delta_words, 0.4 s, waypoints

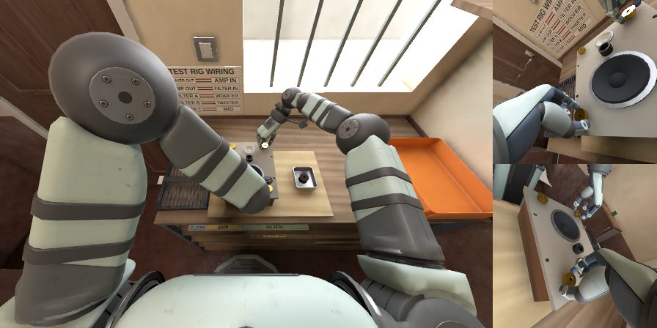R 78 508 446, -1 100 1, -86 0 -52, 16, tips 13 20 104, 13 60 105, 5 37 62, -9 34 56. L -55 507 254, 0 100 1, 56 1 -83, 13, tips 13 -22 104, 13 -58 105, 5 -36 61, -8 -34 54. Base. Head 0 55. Camera 635, 0 82 57, 100 0 0

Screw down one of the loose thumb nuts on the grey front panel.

R down 1 away 2 cw 1 close 5t500504500i500497500m500500500r500500500 L right 0 cw 1 close 4t499497500i500503500m500500501r500500501 B500500500
